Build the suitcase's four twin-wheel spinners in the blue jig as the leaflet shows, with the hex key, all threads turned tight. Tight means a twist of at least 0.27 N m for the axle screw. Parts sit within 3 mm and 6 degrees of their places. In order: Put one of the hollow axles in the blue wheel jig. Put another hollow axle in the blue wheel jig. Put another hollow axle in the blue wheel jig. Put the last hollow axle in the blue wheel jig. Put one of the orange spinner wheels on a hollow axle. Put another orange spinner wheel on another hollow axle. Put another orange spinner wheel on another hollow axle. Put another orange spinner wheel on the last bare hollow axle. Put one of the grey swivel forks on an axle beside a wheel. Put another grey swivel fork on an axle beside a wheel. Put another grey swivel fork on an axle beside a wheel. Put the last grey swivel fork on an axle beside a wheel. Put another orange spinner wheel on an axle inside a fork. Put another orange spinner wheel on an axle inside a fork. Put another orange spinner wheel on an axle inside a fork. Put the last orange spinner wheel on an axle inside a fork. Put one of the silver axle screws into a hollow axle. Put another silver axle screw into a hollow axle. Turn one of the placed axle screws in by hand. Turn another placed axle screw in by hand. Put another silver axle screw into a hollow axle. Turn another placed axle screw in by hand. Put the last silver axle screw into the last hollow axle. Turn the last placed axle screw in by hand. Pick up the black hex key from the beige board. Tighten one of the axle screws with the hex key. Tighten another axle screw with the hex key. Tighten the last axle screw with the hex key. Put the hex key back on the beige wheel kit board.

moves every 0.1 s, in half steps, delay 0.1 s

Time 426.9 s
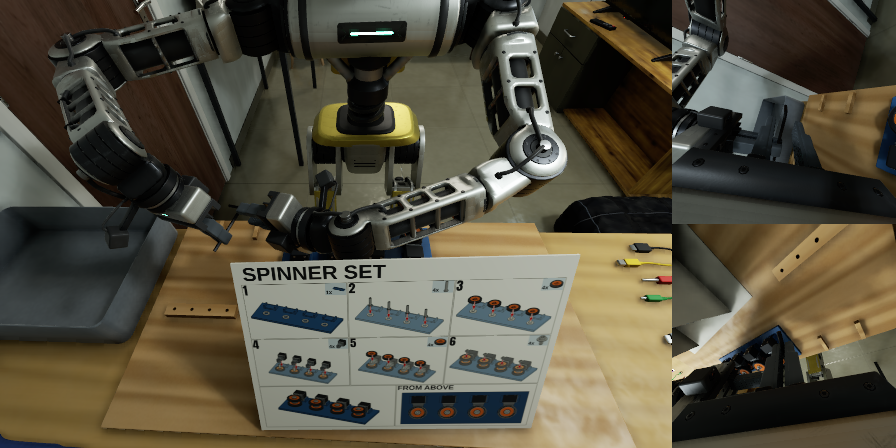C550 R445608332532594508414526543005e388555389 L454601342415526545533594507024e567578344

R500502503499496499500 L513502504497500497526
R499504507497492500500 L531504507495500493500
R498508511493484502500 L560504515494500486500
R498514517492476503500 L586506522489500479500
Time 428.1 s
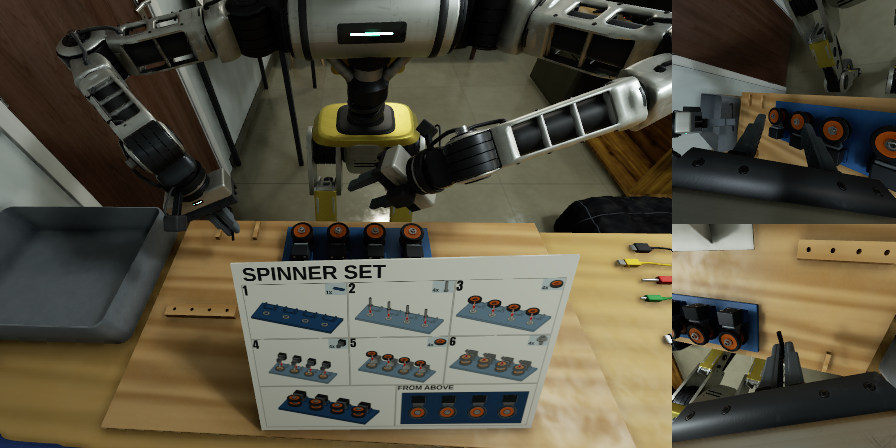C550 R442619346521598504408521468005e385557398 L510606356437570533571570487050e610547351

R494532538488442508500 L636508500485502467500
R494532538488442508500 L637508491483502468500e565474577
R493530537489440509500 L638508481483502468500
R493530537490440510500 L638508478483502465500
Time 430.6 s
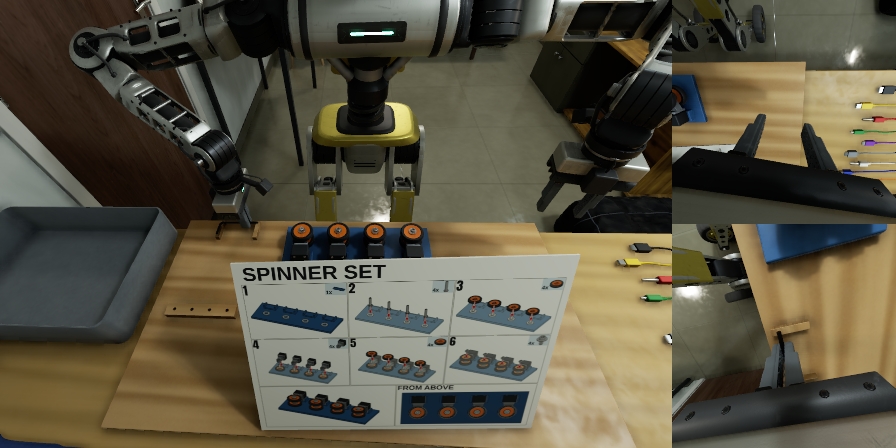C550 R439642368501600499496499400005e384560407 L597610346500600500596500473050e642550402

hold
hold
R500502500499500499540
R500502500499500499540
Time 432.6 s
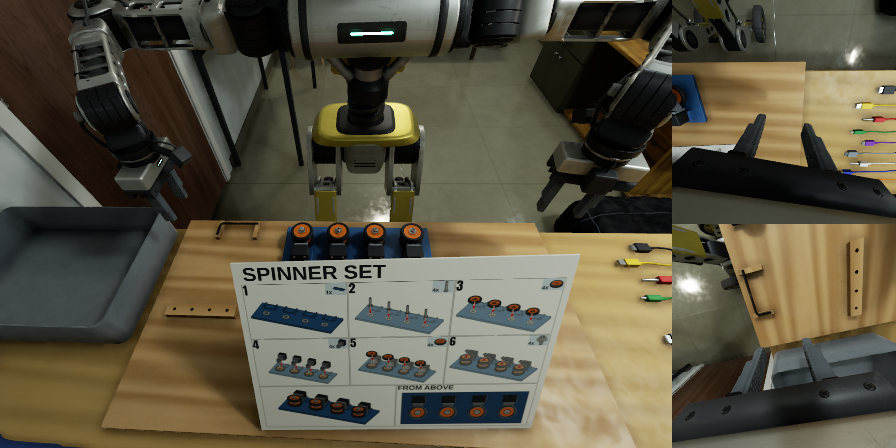C550 R413610355501600500496500400050e383550420 L597610346500600500596500473050e642550402

R497496497
hold
hold
hold
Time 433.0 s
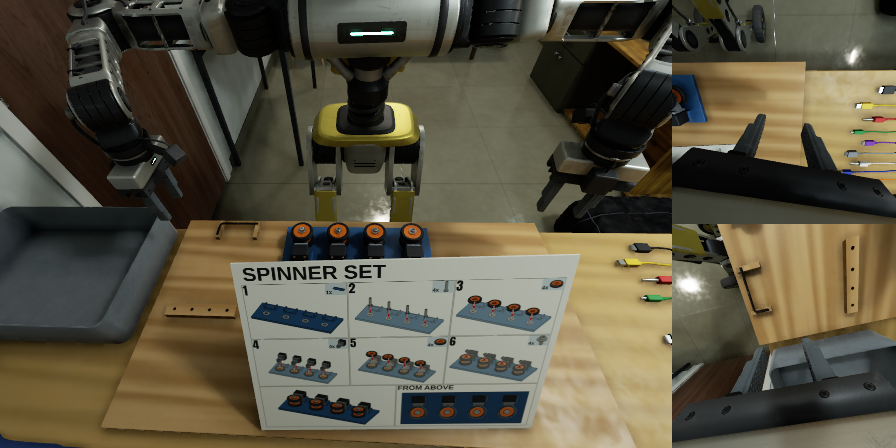C550 R412609354500600500496500400050e383550420 L597610346500600500596500473050e642550402

hold
hold
hold
hold
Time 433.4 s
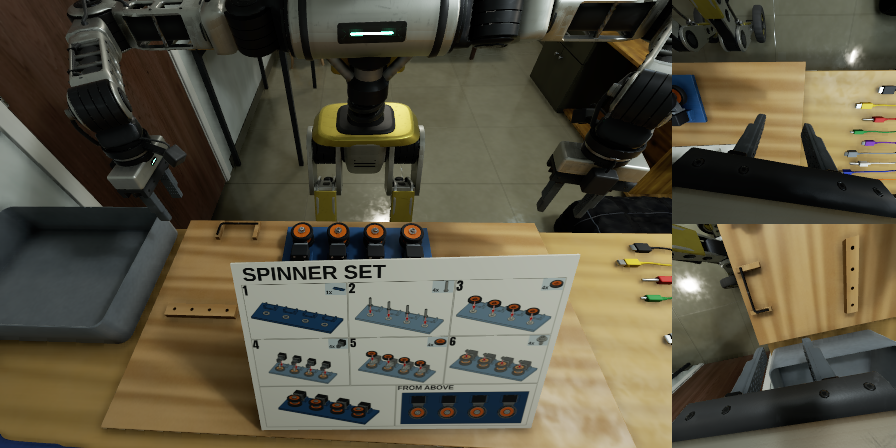C550 R412609354500600500496500400050e383550420 L597610346500600500596500473050e642550402

done
